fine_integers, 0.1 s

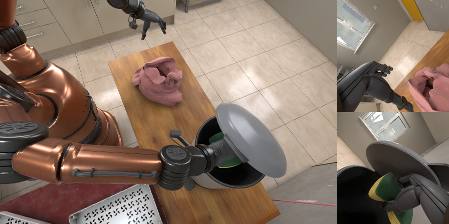R 604 -571 406, 43 -5 -90, 90 -8 43, 28, tips 13 17 105, 18 58 106, 3 56 106, -11 54 103. L 594 -20 380, 0 0 -100, -100 0 0, 81, tips 13 10 103, 18 -89 104, 3 -89 105, -11 -90 102. Camera 397 -602 899, 18 38 -91, 91 -41 1
60374,-57135,40589,20473,18761,4107,2783,1344,1672,10540,1758,5832,10550,339,5599,10578,-1102,5445,10315,59414,-2000,37970,-22211,22217,6,8060,1260,1027,10332,1776,-8898,10428,337,-8947,10526,-1057,-9014,10208

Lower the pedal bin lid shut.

60375,-57113,40606,20485,18762,4093,2135,1244,2072,10540,1758,5832,10651,339,5798,10578,-1102,5645,10315,59406,-1990,37955,-22206,22220,1,8060,1260,1027,10332,1776,-8898,10428,337,-8947,10526,-1057,-9014,10208
